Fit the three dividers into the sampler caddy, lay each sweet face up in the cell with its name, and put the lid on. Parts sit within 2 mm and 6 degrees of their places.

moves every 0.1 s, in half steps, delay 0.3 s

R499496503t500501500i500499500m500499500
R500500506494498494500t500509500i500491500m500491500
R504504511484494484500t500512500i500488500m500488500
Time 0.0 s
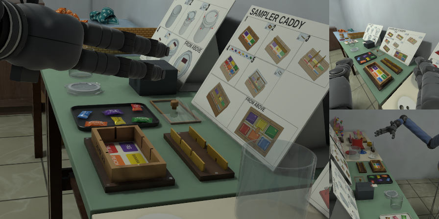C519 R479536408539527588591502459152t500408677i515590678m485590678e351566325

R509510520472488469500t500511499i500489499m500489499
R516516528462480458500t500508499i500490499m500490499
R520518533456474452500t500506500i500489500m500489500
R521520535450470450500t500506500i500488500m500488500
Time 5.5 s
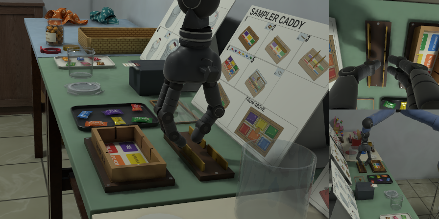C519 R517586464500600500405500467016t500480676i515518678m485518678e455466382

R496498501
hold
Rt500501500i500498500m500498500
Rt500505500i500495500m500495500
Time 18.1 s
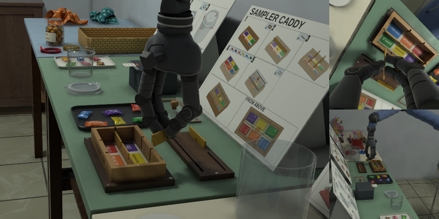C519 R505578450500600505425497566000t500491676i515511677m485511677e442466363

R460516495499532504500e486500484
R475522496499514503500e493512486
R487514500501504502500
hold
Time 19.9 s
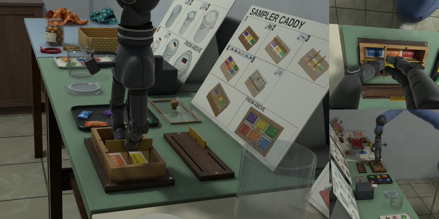C519 R490583447498600505467495594000t500491675i515511677m485511678e436463356

R500498500
R498498501
R497498503
R498498505
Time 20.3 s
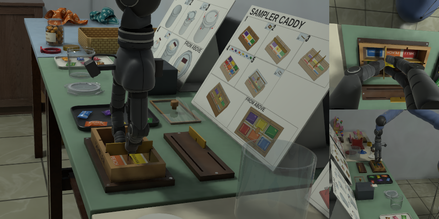C519 R490584447498600505467495594000t500491676i515511677m485511677e436463356

R498498505
hold
R498498501
hold
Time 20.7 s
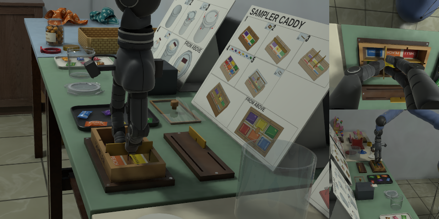C519 R490584447498600505467495594000t500491676i515511677m485511677e436463356

R499500498
R498500501
R497502503
hold
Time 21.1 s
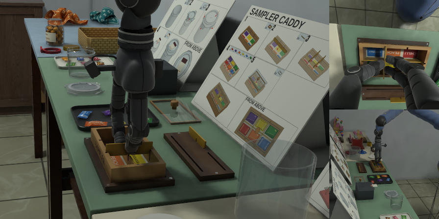C519 R490585447498600505467495594000t500491676i515511677m485511677e436463356

hold
Rt500517492m500484493
R498496501t500508496i500492497m500492497
R498494501t500499500i500501500m500501500
Rt500499500i500502500m500502500
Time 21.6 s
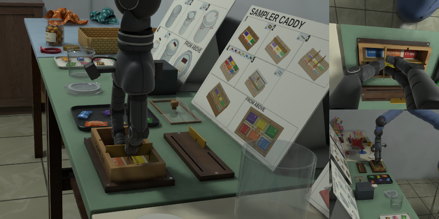C519 R490585447498600505467495594000t500491676i515511677m485511677e436464356

Rt500498500i500503500m500503500
R499494503t500497500i500503500m500503500
R499488503t500493500i500505500m500504500
R499480503i500503500
R498474501
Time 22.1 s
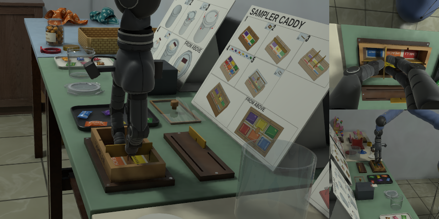C519 R490585447499600505467495594002t500489676i515513678m485513678e436464356

R498470501t500498500
R499470504498496501500
R512480517497480499500e510482518
R528494532499460496500e525486536
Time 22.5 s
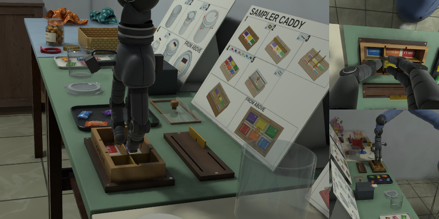C519 R490582447499600505467495594012t500483676i515517678m485517678e435462356

R542504547499438496500e539490552
R553508555498422494500e546490564
R561508565500410494500e550488576
R564508569497406492500e550488582
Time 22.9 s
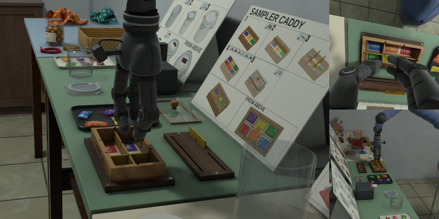C519 R493578450499600504453496588013t500481676i515517678m485517678e437459360

R566508568497404492500e548486587
R564510569497404492500e544488588
R561510564498414494500e537490582
R551510554498426494500
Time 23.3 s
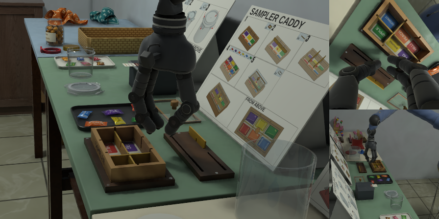C519 R504580461500600503414498551013t500481676i515517678m485517678e448455376

R538514542498448494500
R528520531499468496500
R514522516
R502520506
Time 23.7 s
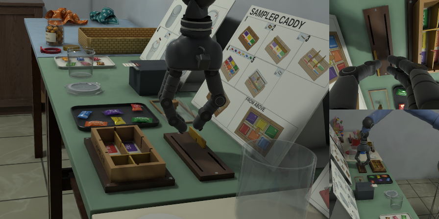C519 R518583474501600501401502487013t500481676i515517678m485517678e456452395

R497516499501500497500
R498512501
R497506503
R497502503
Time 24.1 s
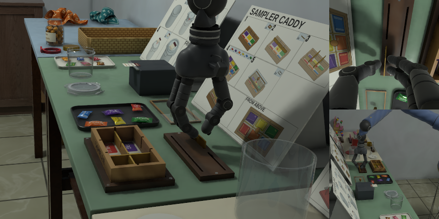C519 R523588480502600501406503467013t500481676i515517678m485517678e459455401

R498500501
hold
Ri500501501
hold
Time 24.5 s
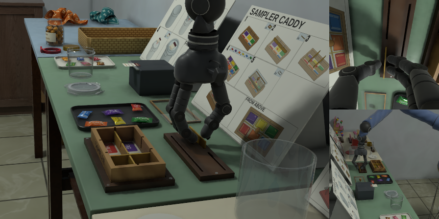C519 R523591480503600501406504467013t500481676i515517678m485517678e460456400

Rt500503501i500497501m500497501
Rt500504500i500496500m500496500
Rt500504500i500495500m500495500
Rt500505500i500495500m500495500
Rt500504500i500495500m500495500
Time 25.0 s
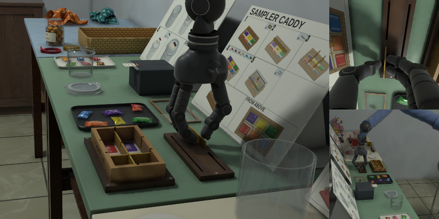C519 R523591480503600501406504467012t500482676i515516678m485517678e460456400

Rt500505500i500495500m500495500
Rt500503499i500498499m500497499
Rt500511495i500492496m500492496
Rt500518490i500486493m500486493
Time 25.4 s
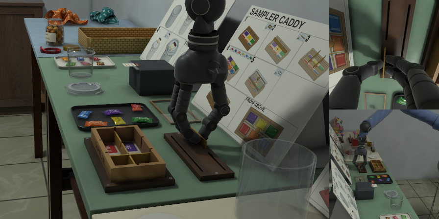C519 R523590480503600501406503467001t500487677i515511678m485511678e460456400

Rt500520489i500484492m500484492
Rt500520490i500484493m500483493
R499494503
R499492503t500519490
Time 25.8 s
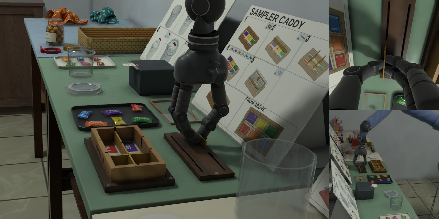C519 R523591479503600501406503467000t500490676i515510677m485510678e460456400

R499488503
R499484503
R499482503
R496480501500502500500
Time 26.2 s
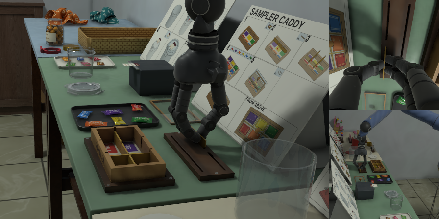C519 R523590480503600501406503467000t500490676i515510677m485510678e459456400

R485476495500512500500
R471470489501524502500e487490475
R455470480503548503500e481496458
R442474474504568505500
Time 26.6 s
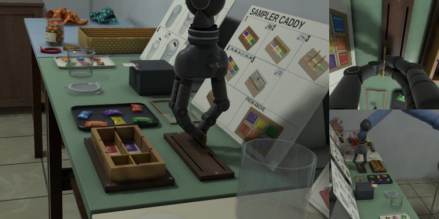C519 R523587480503600501405504468000t500490676i515510677m485509678e459454399

R434480468505582507500
R431480467505590507500e472518432
R429480468503592508500
R430478470501592510500
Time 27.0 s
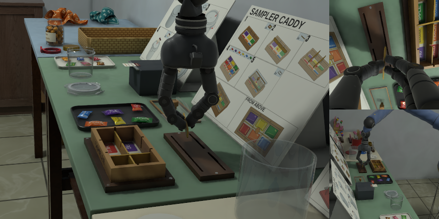C519 R516582476503600502400503493000t500490676i515510677m485509678e454453390

R432482471501588510500
R437486471501582510500e469520441
R441498472501568508500e472518450
R450510477500552506500e477520459
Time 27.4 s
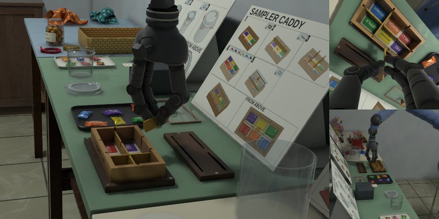C519 R500578468500600505422497563000t500490676i515510677m485509678e447456375

R464520487499528504500
R479520495501510502500
R491510499
R496502499
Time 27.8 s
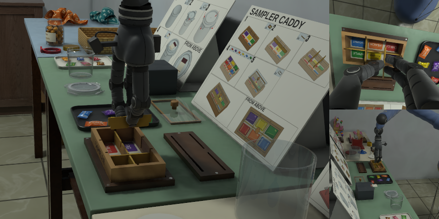C519 R487578462498600506463493593000t500490676i515510677m485509678e441460364

hold
hold
hold
R499502503498498501500
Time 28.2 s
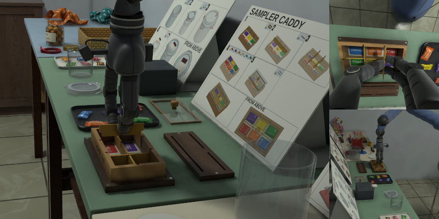C519 R485581461498600507467493594000t500490676i515510677m485509678e440462362

R498506505497498499500
R498508505
R497508503t500519491i500484493m500483492
R499506503
R499504503
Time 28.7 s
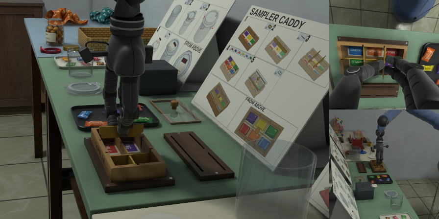C519 R485582461498600506466494594000t500490676i515510677m485509678e441462363

R498504501
R497502499
hold
R499498498
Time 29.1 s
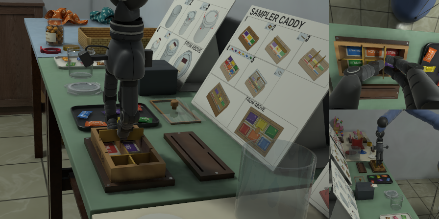C519 R485584461498600506466494594000t500490676i515510678m485509678e442464363

R500498500
R499498503
R498498505
R498498505
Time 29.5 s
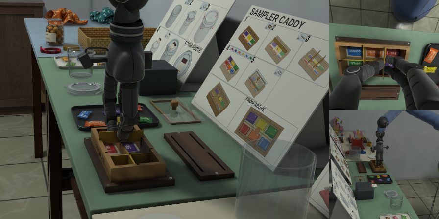C519 R485584460498600506466494594000t500490676i515510678m485509678e442464363

hold
R498498501
hold
R500500500
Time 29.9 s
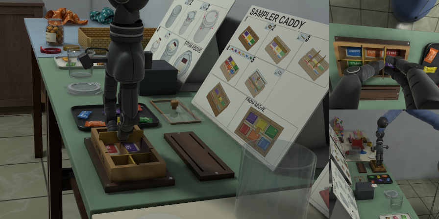C519 R485584461498600506466494594000t500490676i515510678m485509678e442464363

hold
R499500503
R497500503
hold
hold
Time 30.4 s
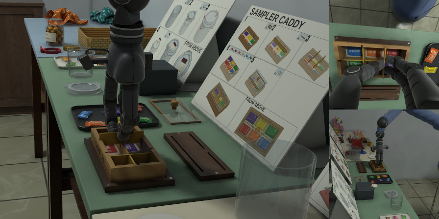C519 R485585461498600506466494594000t500490676i515510678m485509678e442465363

Rt500516493i500486494m500485493
R498494501t500507497i500494498m500494497
Rt500499500i500501500m500501500
Rt500498500i500502500m500502500
R499494503t500497500i500503500m500503500
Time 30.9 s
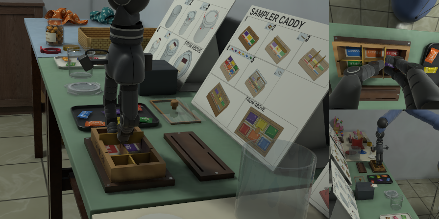C519 R485585461498600506466494594000t500490676i515510678m485509678e442465363

R499490503t500497500i500504500m500503500
R497482503t500490500i500510500m500510500
R498476501t500485500i500514500m500515500
R502482489496500499500t500487500i500512500e496484501
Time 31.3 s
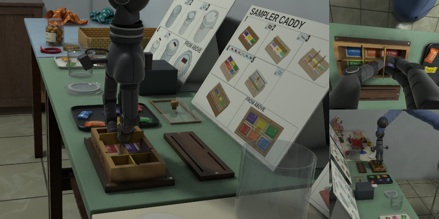C519 R485585461498600506466494594002t500487676i515512678m485512678e442464363

R505492477491502499500
R507500472490502497500
R507506472490500497500
R504514482493500498500
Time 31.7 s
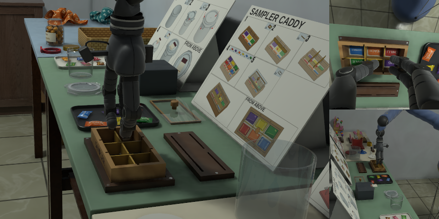C519 R485581460499600506466494594025t500475676i515523678m485523678e441462363

R501518496
R498518501
R499512503
hold
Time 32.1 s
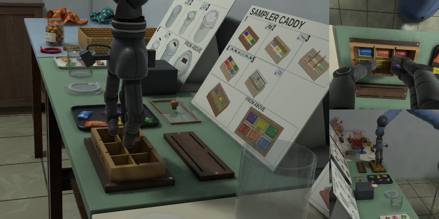C519 R487583454500600499467501594034t500471676i515528678m485528678e441461363

hold
hold
R498500501
R498502501t500499501
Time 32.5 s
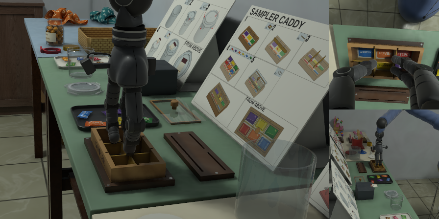C519 R487586454500600498467502594034t500471676i515528678m485528678e442463364

hold
hold
R497492510
R494480519t500498501
R491470535t500499500
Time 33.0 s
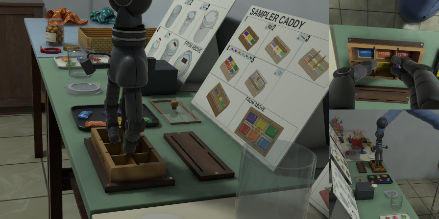C519 R487586454500600498467502594034t500471676i515528678m485528678e442463364

R488466551502500499500t500500499e512476528
R486468558e513452544
R487470560e514450546
R490474550501500502500e513472536
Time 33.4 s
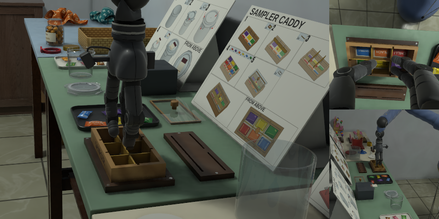C519 R486583457500600499467501594035t500470677i515528678m485528678e443461366

R491480539e510488522
R495488521
R496494508502500499500
hold
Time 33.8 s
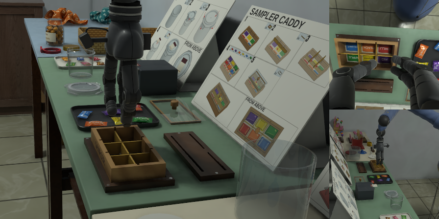C519 R484577468501600499467501594035t500470676i515528678m485528678e446452376

hold
Rt500500501m500501500
Rt500491504i500509503m500509503
Rt500474506i500528505m500528505
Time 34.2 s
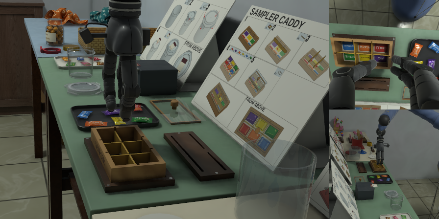C519 R484576472500600500467500595035t500470676i515528678m485528678e447451377

Rt500451503i500549503m500548503
Rt500453497i500549497m500549497
Rt500466494i500531495m500531495
Ri500517495m500517495
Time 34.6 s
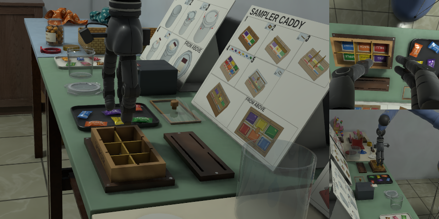C519 R484576472500600500467500594057t500459680i515539682m485539682e447451377

Rt500493498
Rt500497499i500504499
R499498503500498500500t500503500i500496500m500496500
R501500508500488500500t500512500i500488500m500488500
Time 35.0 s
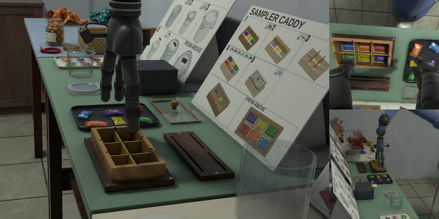C519 R484576472500600500467500594152t500410677i515588679m485588679e447451377

R501500515500474500500i500489500m500489500
R504502522500458500500t500510499i500490499m500490499
R506504528502444499500t500507499i500489499m500489499e512496521
R506508534502430499500t500506500i500489500m500489500e514494527
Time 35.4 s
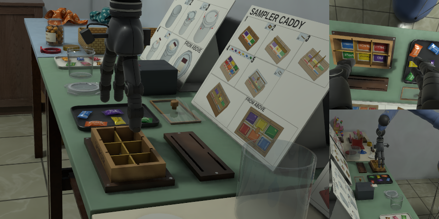C519 R484576473500600500461500592141t500417678i515581679m485581679e447451377

R506508536501420497500t500506500i500488500m500488500e515494531
R507510538501414497500t500507500i500487500m500487500e516496533
R508508542503412497500t500508500i500488500m500488500e514492535
R508508542503412497500t500508500i500488500m500488500e514494533
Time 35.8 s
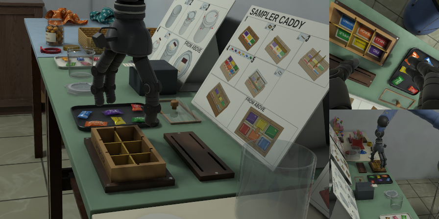C519 R485578478499600501425499566119t500426677i515568678m485567678e450450383

R508508540503412497500t500509499i500488498m500488498e513492536
R508508540503412497500t500509500i500488494m500488494e513492538
R508508540503412497500t500510500i500488488m500488488e513494536
R508508540502414495500t500510500i500487485m500487485e512494540
